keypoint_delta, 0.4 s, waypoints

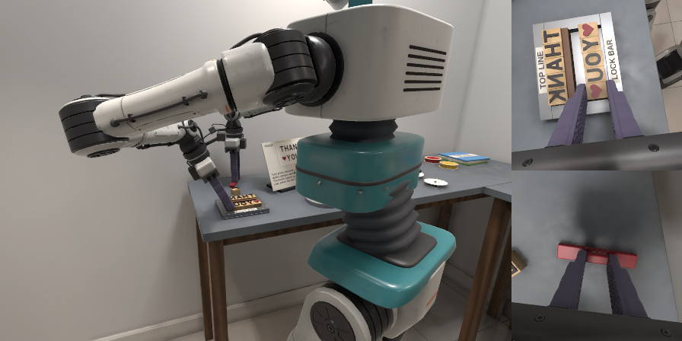R -84 351 1061, 1 100 0, 14 0 99, 29. L -86 341 779, 43 89 14, 32 0 -95, 27. Base. Camera 1174, 0 29 96, 100 1 0

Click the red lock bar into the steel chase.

R501500499501500510498500491 L500500501505500486496500514 B500500500
